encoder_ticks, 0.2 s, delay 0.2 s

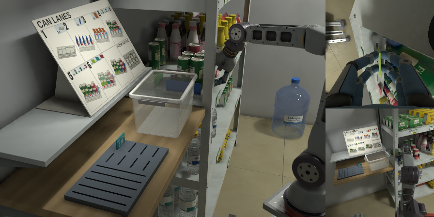R joints 86 -8 104 3 57 -26, 340 -470 68, 8 -46 -89, 46 -77 44, 0, tips 18 -8 146, 18 7 146, -18 7 147, -18 -8 146. Torso joints 65. Base. Camera 1387 407 600, -59 -68 -44, -75 66 -1
3029,1953,3236,2086,2692,1753,0,18,-8,146,18,7,146,-18,7,147,-18,-8,146,65,0,0,2048

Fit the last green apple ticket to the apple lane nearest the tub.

3029,1952,3242,2086,2684,1753,0,18,1,142,18,-5,141,-18,-8,140,-18,7,139,65,0,0,2048
